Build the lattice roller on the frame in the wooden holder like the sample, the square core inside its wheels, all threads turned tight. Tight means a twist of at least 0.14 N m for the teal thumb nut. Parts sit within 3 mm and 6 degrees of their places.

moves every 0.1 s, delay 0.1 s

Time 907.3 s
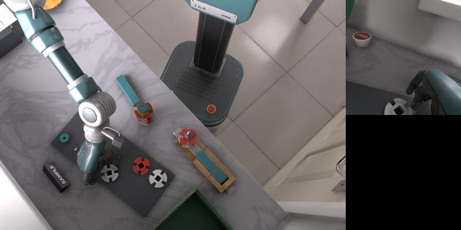C575 R452738270530590470430500429033t515514610i515581611m506543574r490541566l479539560e414664367

R505508498
R502506500
R501503501
R501502501
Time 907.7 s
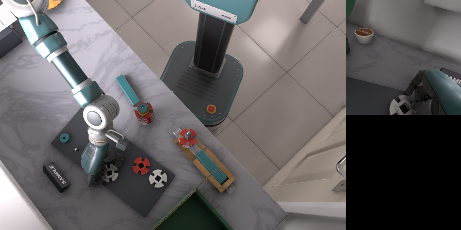C575 R453741269530590470430500429033t515514610i515581611m506543574r490541566l479539560e414665366

hold
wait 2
R502500500t501504497i501495497
R502500499
Rt501505498
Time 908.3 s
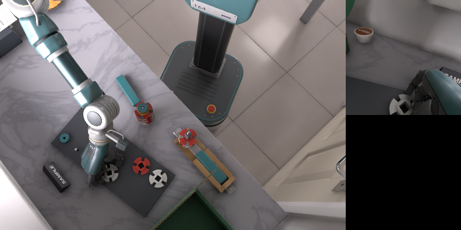C575 R453741269530590470430500429032t516514609i515579610m506543574r490541566l479539560e414666366

R501500500t500501500i500501499
Rt499502499i500498498r500500499l500501499
R501498501t500505499i501495498m500500497r500500497l501500498
R501491501t500506499i501493499l501500497
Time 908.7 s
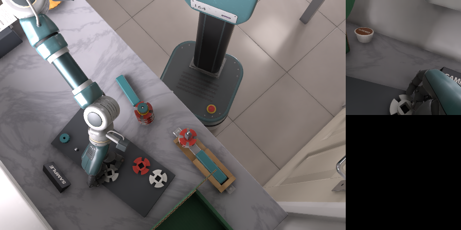C575 R453741269530590470430500429029t516517607i516578608m506543574r490541566l479539559e415666365

R503483501500499500500i501493499m500500497r500500497l501501497
R509477503498498498500t500507498i501492498m500500497r500500497l501500497
R516475506496497496500m500500497r500500497l500500498
R528477512494494493500m500500497r500500497l500500498
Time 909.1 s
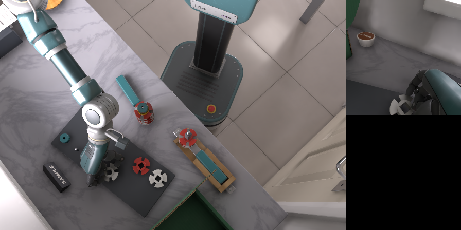C575 R455734269533589469431500427028t516517607i516578608m506544569r490540562l479539555e413663368

R538478516492490491500
R544479520493488490500m500500497r500500497l500501498e494500514
R545477521494486492500e496496511
R544476523497484496500e499490507
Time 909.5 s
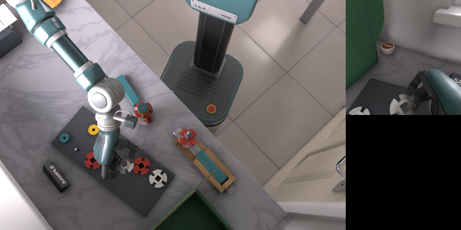C575 R469726275546582466440500420028t516517607i516578608m506544567r490540559l479540554e411663373

R542475525500482500500m500501498r500501498l500501498e502481504
R541474527503483505500e506472499
R540473528504484508500e511465495
R537476527504487510500m500501499r499501499l500501500e514465492
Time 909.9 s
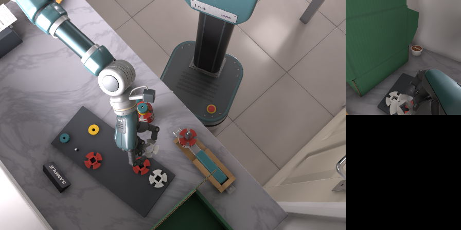C575 R488715287552583479463500407029t516517607i516578608m506545564r491541557l478541551e414652373

R532481524503490510500e516468491
R523490518503493509500e513479491
R514496511502496506500e508489494
R507500505e503496497
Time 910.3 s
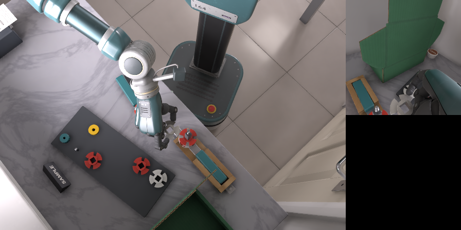C575 R499709296543589489475500403029t516517607i516578608m506545563r490542556l478542551e418643370

R503500502
hold
hold
hold
R510500498
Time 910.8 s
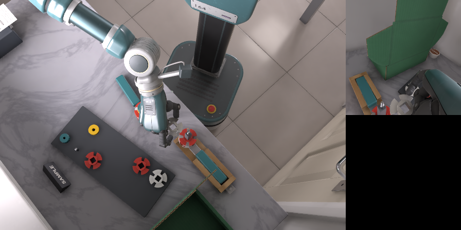C575 R500709297542590490476500403029t516517607i516578608m506545563r490542556l478542551e419642369

R519500496
R524500494500501500500
R522501494
R517502496500501500500
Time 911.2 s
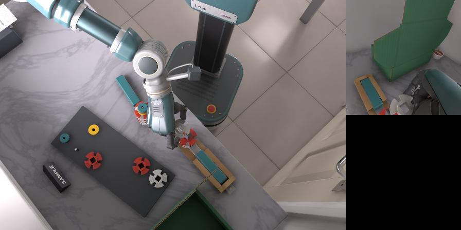C575 R507709295542590490475500403029t516517607i516578608m506545563r490542556l478542551e424641361

R511504499500501500500
R506508500500501499500
R503512501
R501513501
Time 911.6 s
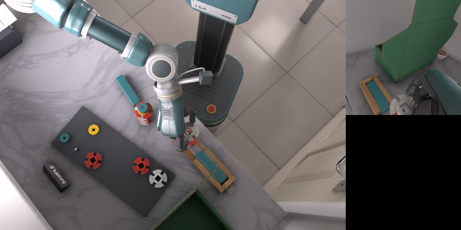C575 R511711294542590489474501403029t516517607i516578608m506545563r490542556l478542551e426644358

R501510501
R502506500e501500498
R502502501e502498499
Re501499500
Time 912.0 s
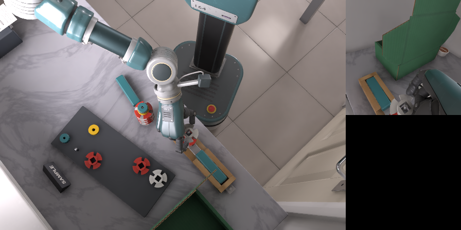C575 R511715294542590489474501403029t516517607i516578608m506545563r490542556l478542551e426645356

hold
hold
R500500500
R500501500
hold
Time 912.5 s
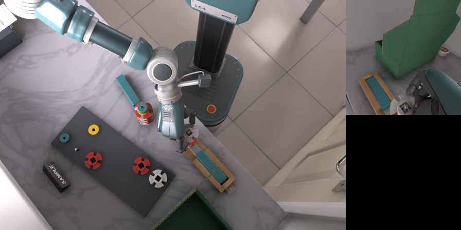C575 R510715294542590489474501403029t516517607i516578608m506545563r490542556l478542551e426645357

R501502501
R501503501
R501504501
R502504501
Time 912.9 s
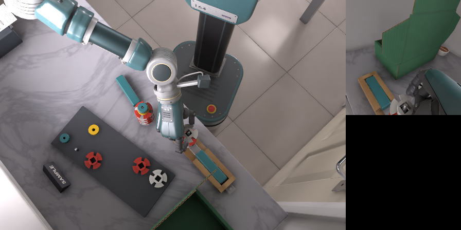C575 R510716294542590489474501403029t516517607i516578608m506545563r490542556l478542551e425646356

R502504500
hold
hold
hold
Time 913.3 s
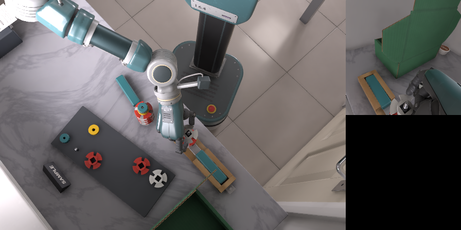C575 R510717294542590489474501403029t516517607i516578608m506545563r490542556l478542551e425647356

R501507501
R501514501
R501519501
R501519501
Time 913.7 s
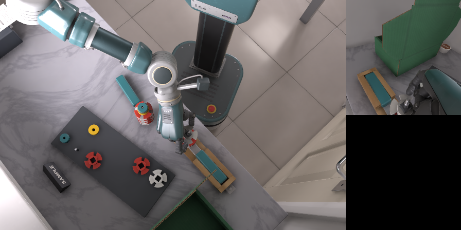C575 R510722294542590489474501403029t516517607i516578608m506545563r490542556l478542551e425650354

R501515501
R502509501
R502504501
hold
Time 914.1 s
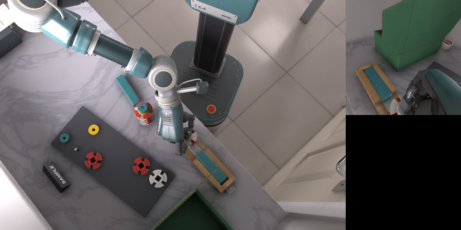C575 R510727294542590489474501403029t516517607i516578608m506545563r490542556l478542551e425654353

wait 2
Rt500503499i501496499r500501500
R501499500500499501500t500501500i500499500r500500499
Rt500499500i500501502r500499500
R501498500500501500500t500498500i499502503r500499500
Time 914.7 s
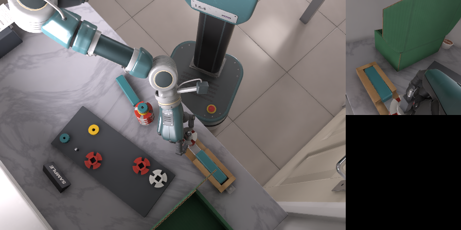C575 R510727294542590490475501403029t516517607i516578608m506545563r490542556l478542551e425654353

R500492501t499497501i499503504
R498484501t499497503i500501501m500499504r500500503l500500502
R496480501500504499500t499498502i500500499m500500506r500499503l501498505e497484510
R493480500499508497500m500500506r500499507l501497504
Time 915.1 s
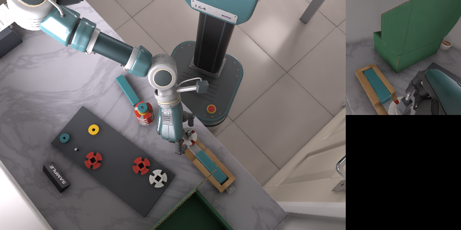C575 R509722294542590489473501404033t515514609i516580611m506545565r490541558l478542552e424650355

R491482499498513496500m500500506l501498505
R488483498498516495500m500499505r500500503l500500503
R487484498497518494500m500499504r500500502l500500503
R486485498497519494500r500500502
